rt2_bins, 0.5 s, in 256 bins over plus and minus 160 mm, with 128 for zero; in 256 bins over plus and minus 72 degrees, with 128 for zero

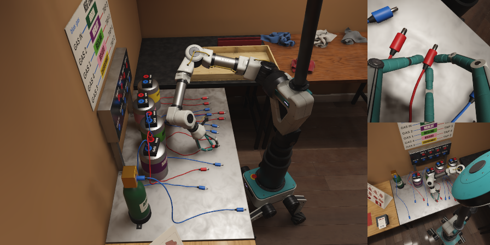R 398 -93 15, -52 7 -85, 14 99 0, 19, tips 0 -17 200, 15 9 200, -11 8 198. Base. Camera 848 792 1181, -22 -68 -70, -94 33 -2

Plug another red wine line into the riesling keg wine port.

0 127 128 125 128 128 128 255 128 144 122 111 116 120 147 117 120 128 128 128
